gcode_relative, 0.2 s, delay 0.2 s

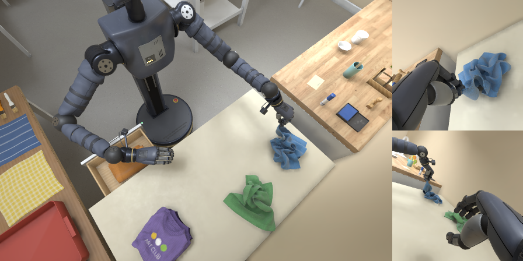R 524 -235 1002, 32 57 -75, 54 54 64, 44, tips 15 17 124, 21 76 125, 4 77 126, -12 77 121, -27 79 109. L 753 332 949, 19 6 -98, -93 -31 -20, 0, tips 14 -49 122, 22 -54 127, 3 -45 123, -13 -47 122, -28 -49 110. Base. Camera 780 -290 1839, -29 26 -92, 63 77 2

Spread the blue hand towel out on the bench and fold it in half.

T2 G91 G1 X-1.1 Y-5.7 Z35.3 A-0.1 B-1.7 C-3.2 S0.0
